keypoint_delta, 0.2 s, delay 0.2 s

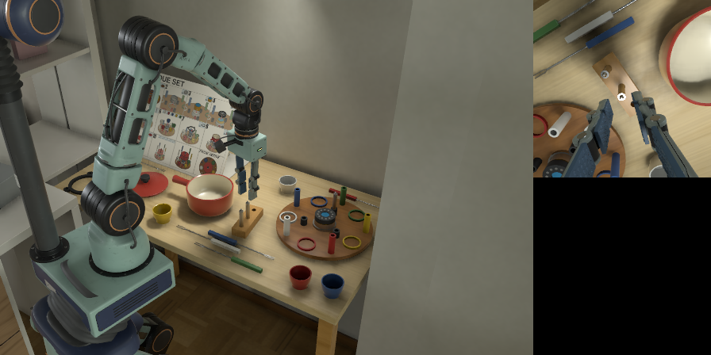R -44 870 1239, 0 100 0, -72 0 69, 30. Base. Camera 997, 1 56 83, 100 -1 0

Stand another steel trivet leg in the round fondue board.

R501525500 B500500500
